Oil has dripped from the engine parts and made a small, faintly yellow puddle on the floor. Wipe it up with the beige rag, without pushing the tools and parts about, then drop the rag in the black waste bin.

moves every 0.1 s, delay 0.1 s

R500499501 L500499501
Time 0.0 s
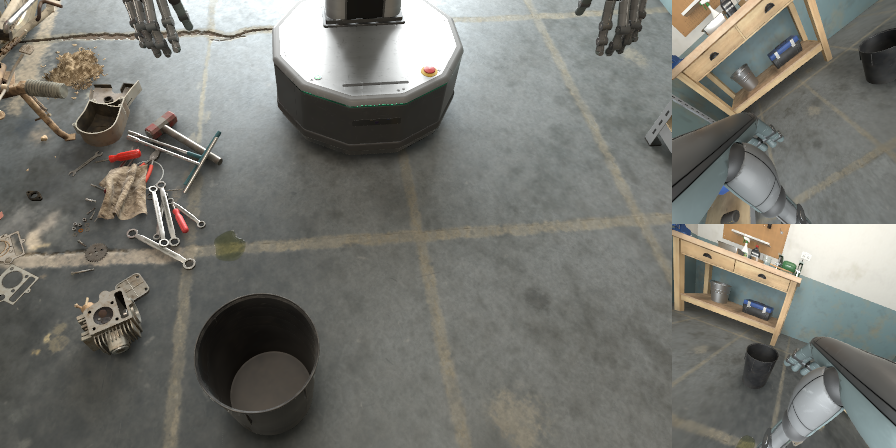C556 R418659480530592473500472404114t518487647i525624648m505625649r485625645l467623622e350571569 L633659487499600500491500600114t518513647i525376648m505375649r485375645l467377622e682637574

hold
Ri501500500r500488501l500497501
Ri502500500m502500500r500451492l502474508
Ri503500500r502430465l507437495
Rm502500500r503442437l509429462
Rr503474445l506455446
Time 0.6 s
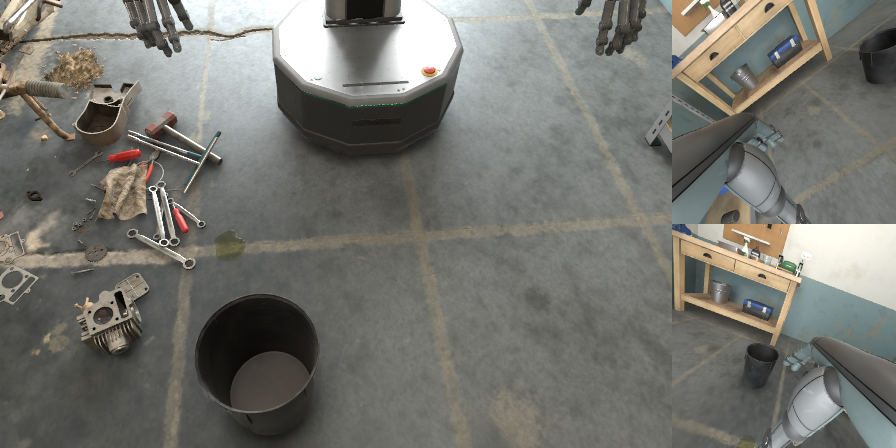C556 R418659480530592473500472404114t518487647i527624649m506625649r485574634l469591630e350571569 L633659487499600500491500600114t518513647i525376648m505375649r485375645l467377622e682637574

Rl501488458
Rl500500484
Ri500499500r500500498l500501493
R496503501499502500500t500503501i500494501m500496500l501501496
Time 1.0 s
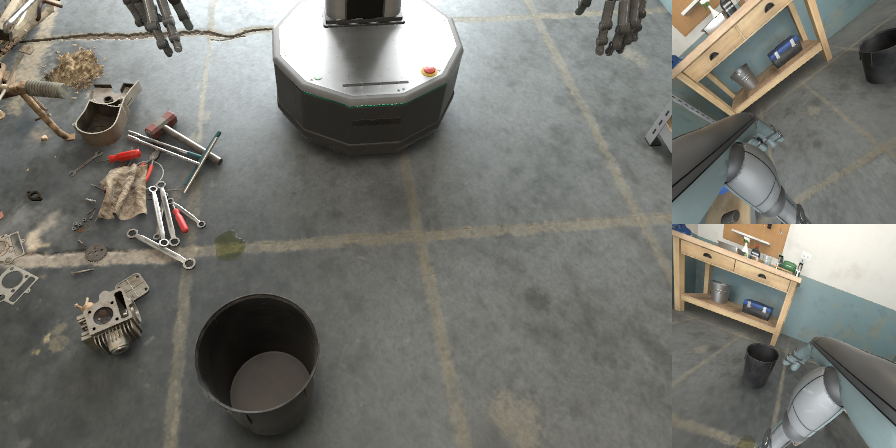C556 R418659480530592473500472404114t518487647i528624648m507625649r488548580l474546575e350571569 L633659487499600500491500600114t518513647i525376648m505375649r485375645l467377622e682637574

R491510501499506499500t500507501i500491501m500493500
R485519502498511498500t500510501i500489500m500490500
R481526503498514498500t500511500i500490500m500490500
R477530504497516498500t500510500i500490500m500489500
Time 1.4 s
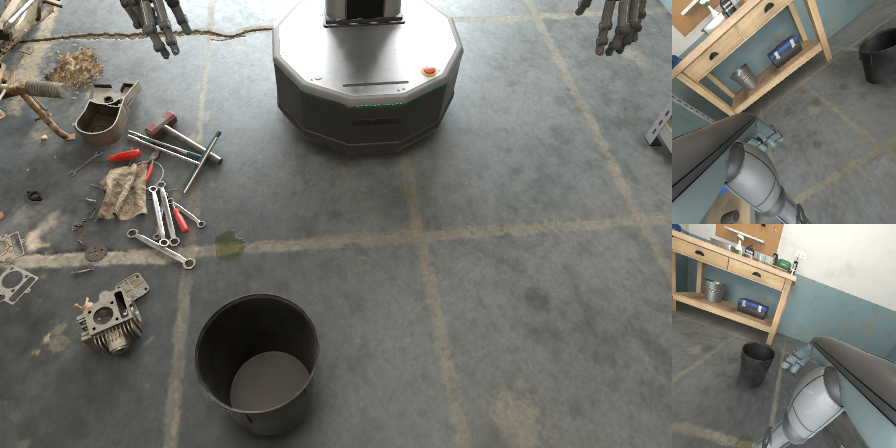C556 R416662480529591471494471404103t518494648i528614650m507618649r488548579l475546571e350581576 L633659487499600500491500600114t518513647i525376648m505375649r485375645l467377622e682637574

R474534504497518497500t500510500i500490500m500489500
R472537504497520497500t500510500i500489500m500489500
R471540504497521497500t500511500i500496500m500489500
R471540504497522497500t500509500i500496500m501495500
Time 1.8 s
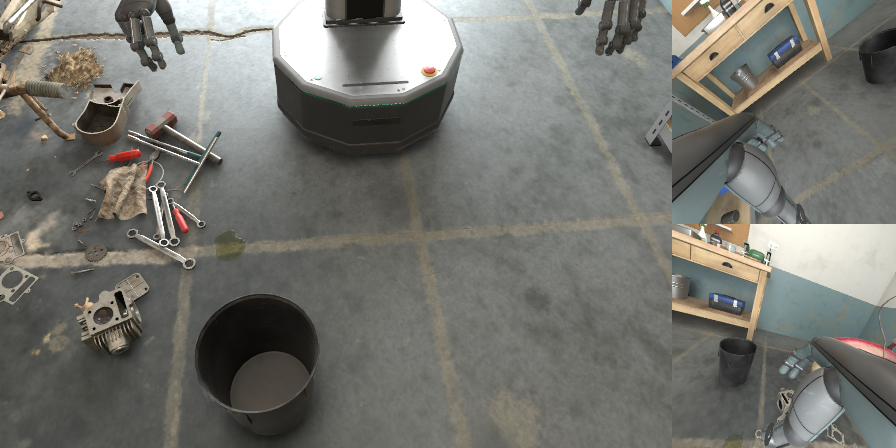C556 R407673481525589462474469409077t518507648i528600649m507603649r488548579l475546571e355607593 L633659487499600500491500600114t518513647i525376648m505375649r485375645l467377622e682637574

R470541504497522497500t500503500i500497500m501496500
R470541504497523497500t500498500i500500499m500499500
R470542504497522497500t500505500i500497500m500495500r500500499l500500499
R470542504497523497500t499500500i500499500m500499500r500499500l500500499
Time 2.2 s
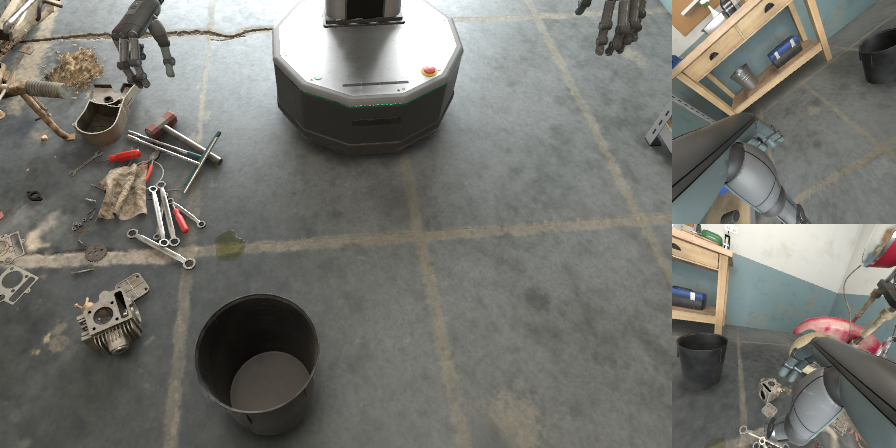C556 R395689482516586452447467422066t518513648i528597649m508597649r488548579l475547571e371635607 L633659487499600500491500600114t518513647i525376648m505375649r485375645l467377622e682637574

R470542504497522497500t500502500i500498501m500498500r500500501
R470541503497523497500m500501500r500500501l500500501
R470541503497522497500
R470541503497523497500
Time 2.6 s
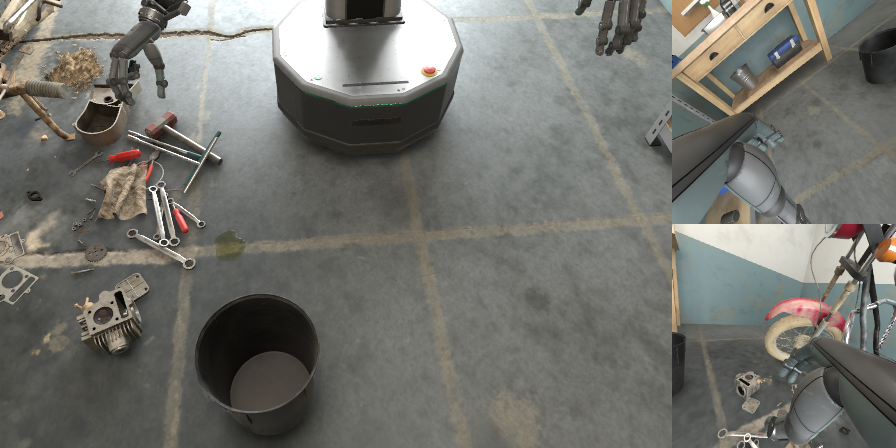C556 R385702482508584447429467438061t518516648i528595650m508595649r488548579l474546571e381647609 L633659487499600500491500600114t518513647i525376648m505375649r485375645l467377622e682637574

R470541503497522497500i500501499l501500500
R471541502497523497500
R471541502497523497500
R470542502497523497500
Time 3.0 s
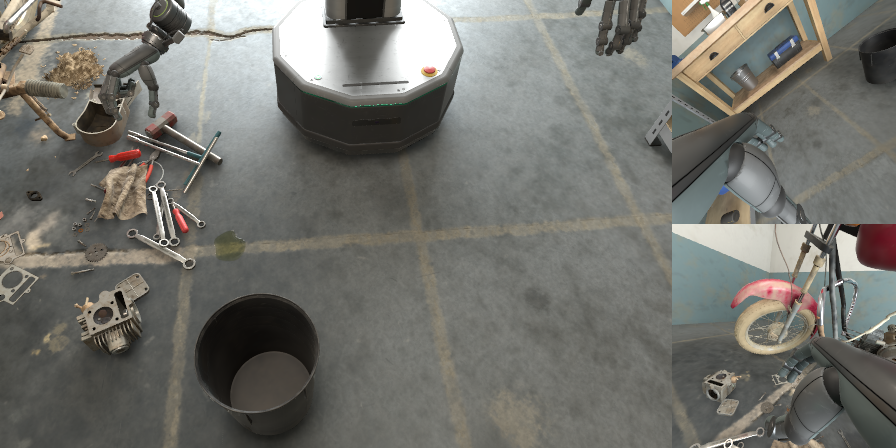C556 R374717483497582443414469460062t518516648i528596649m508595649r488548579l475547571e392659607 L633659487499600500491500600114t518513647i525376648m505375649r485375645l467377622e682637574

R470541502497522497500
R470541502497522497500
R470541502497523497500
R470541502497523497500
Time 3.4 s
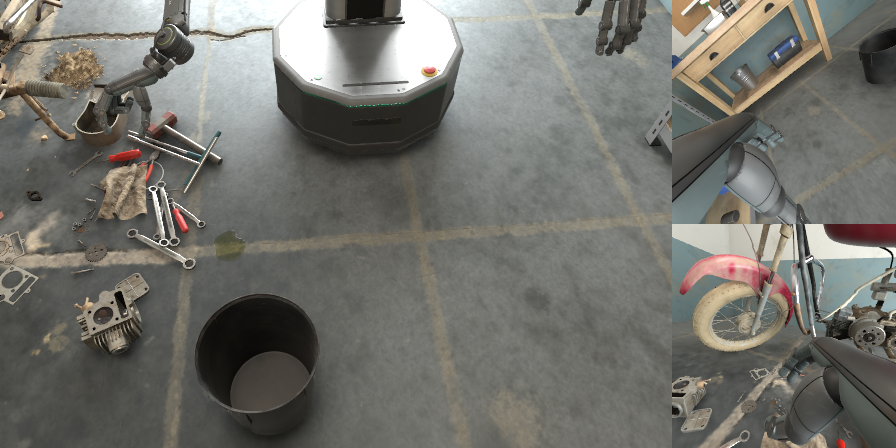C556 R362733484483580443405472488062t518516648i528596649m508595649r488548579l475547571e401670596 L633659487499600500491500600114t518513647i525376648m505375649r485375645l467377622e682637574

R470541501497523497500
R470540501497522497500
R473536501498520498500
R477529501498517498500
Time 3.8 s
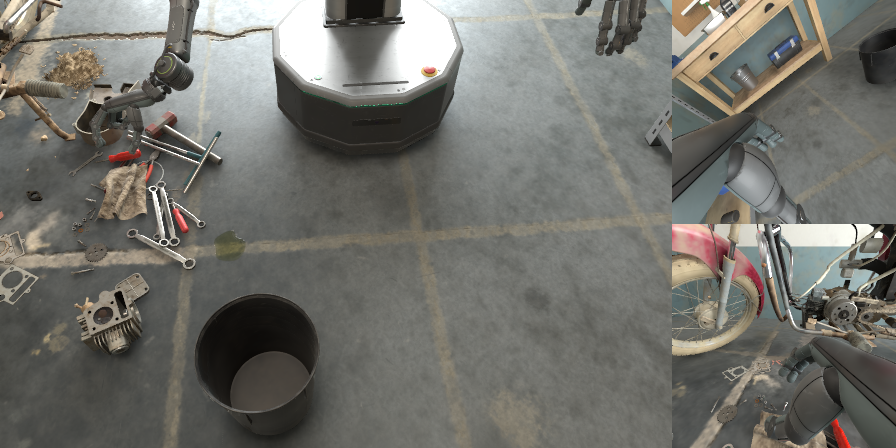C556 R351748484472579446404476515062t518516648i528596649m508595649r488548579l475547571e405676583 L633659487499600500491500600114t518513647i525376648m505375649r485375645l467377622e682637574

R486518501499511499500
R492507500
hold
hold
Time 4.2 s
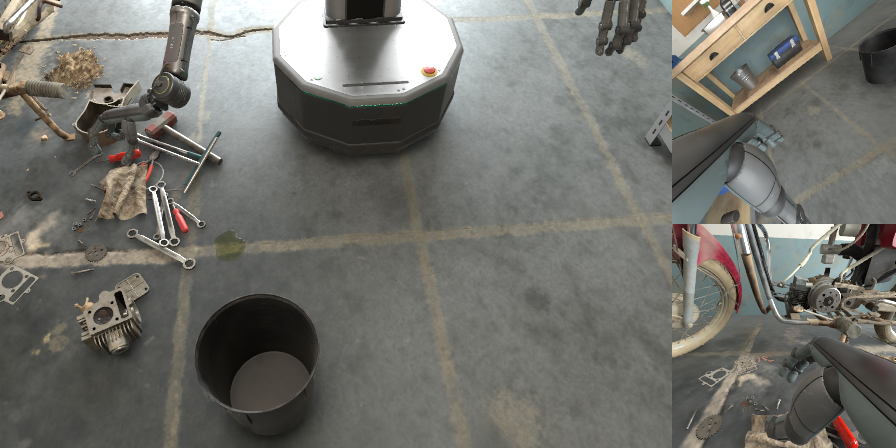C556 R346754485466579448406478527062t518516648i528596649m508595649r488548579l475547571e406677577 L633659487499600500491500600114t518513647i525376648m505375649r485375645l467377622e682637574

hold
R500499500
hold
R500501500 L500501500
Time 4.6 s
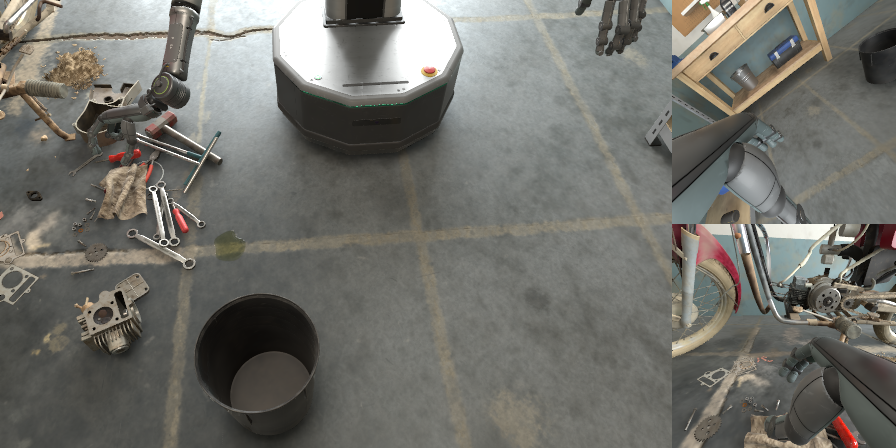C556 R346754484466579448406477527062t518516648i528596649m508595649r488548579l475547571e406677577 L633659487499600500491500600114t518513647i525376648m505375649r485375645l467377622e682637574

R500507500e500507499 L500506500e500508500
R500515500e500516499 L500515501e500516500
R500524501e501524499 L500524501e499525501
R500530501e502527497 L500531501e496532503
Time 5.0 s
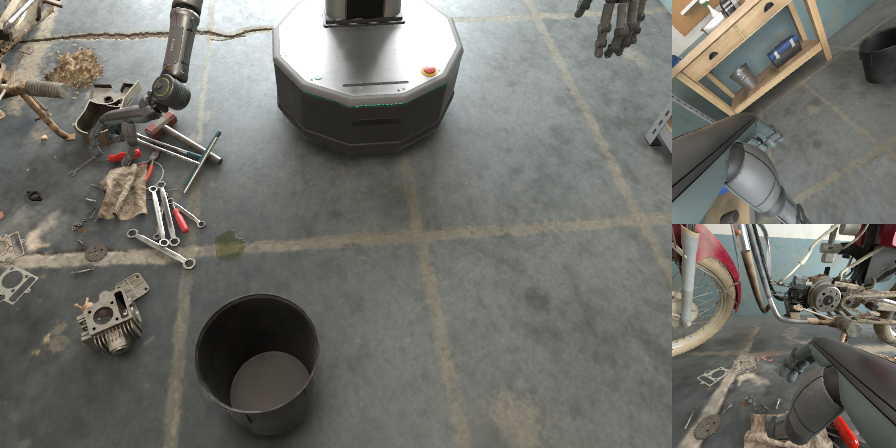C556 R346756484466579448406477527062t518516648i528596649m508595649r488548579l475547571e406679576 L633661487499600500491500600114t518513647i525376648m505375649r485375645l467377622e682640574

R500529500e502527497 L500529500e497531502
R500528500e501527497 L500528500e498529501
R500525500e500526499 L500525500e500526500
R500525500e500526500 L500524501e500526499
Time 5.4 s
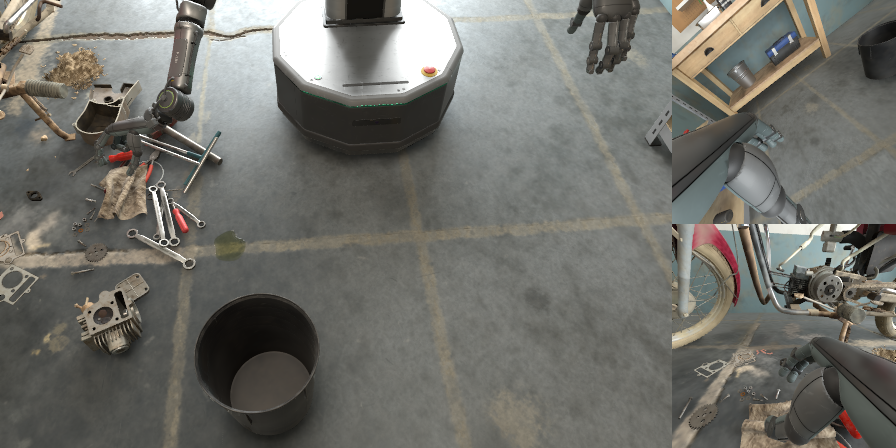C556 R346766484466579448406477527062t518516648i528596649m508595649r488548579l475547571e407688576 L633671487499600500491500600114t518513647i525376648m505375649r485375645l467377622e681650575

R500524500e500526500 L500524501e500525499
R500522500e499525501 L500522501e502523498
R500517500e497523503 L500517500e505517497
L500509500
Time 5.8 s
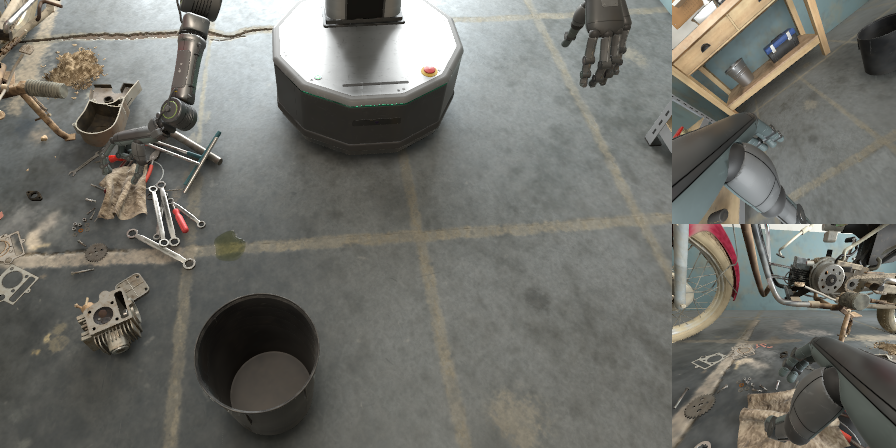C556 R346775484466579448406477527062t518516648i528596649m508595649r488548579l475547571e407697576 L633680487499600500491500600114t518513647i525376648m505375649r485375645l467377622e681659575

hold
hold
hold
hold
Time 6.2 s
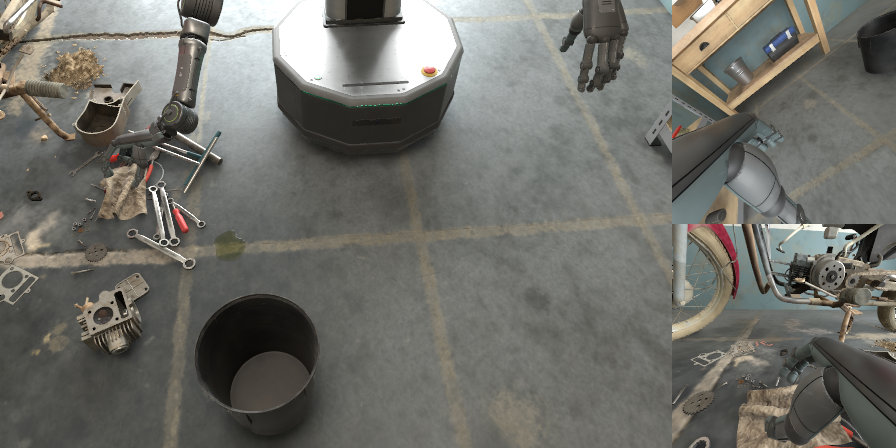C556 R346777484466579448406477527062t518516648i528596649m508595649r488548579l475547571e406701577 L633682487499600500491500600114t518513647i525376648m505375649r485375645l467377622e682661574

hold
R499507499t500502500i500498500m500498500
R497514499t500505500i500495500m500495500
R496522498m500495500
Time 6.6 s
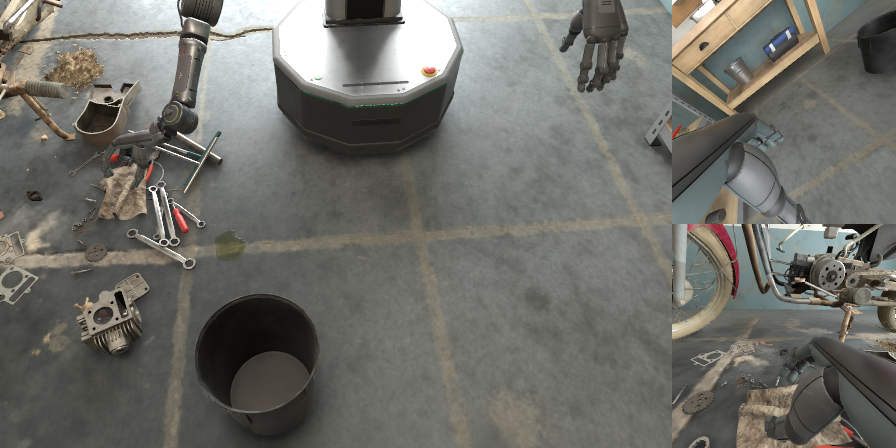C556 R346778484466579448406477527061t518516648i528596649m508595649r488548579l475547571e406701576 L633683487499600500491500600114t518513647i525376648m505375649r485375645l467377622e682661574

R495525497t500505500i500496500m500495500
R495528497t500504500i500496500m500495500
R495527496500499500500t500504500i500496500m500495500
R495524497t500504500i500496500m500495500
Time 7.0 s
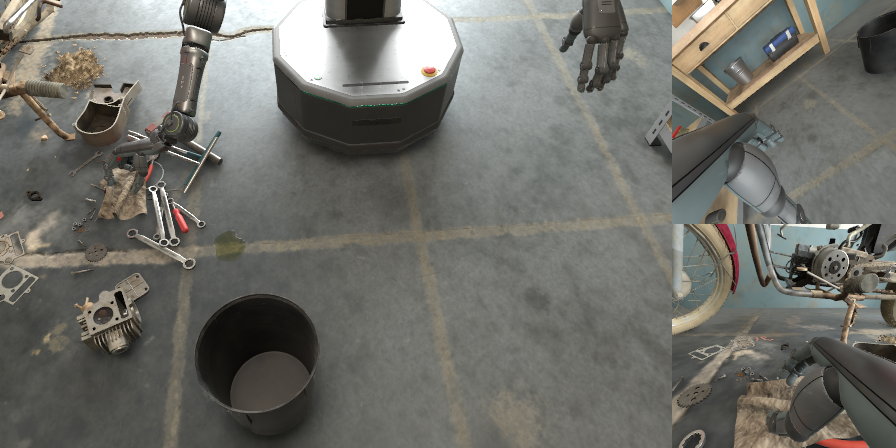C556 R344786483466578448406477527049t518522648i528590649m508588649r488548579l475547571e408703570 L633683487499600500491500600114t518513647i525376648m505375649r485375645l467377622e682661574

R496518498t500504500i500496500m500495500
R498511499t500505500i500496500m500495500
R499505500t500505500i500496500m500495500
R500502499t500505500i500496500m500495500
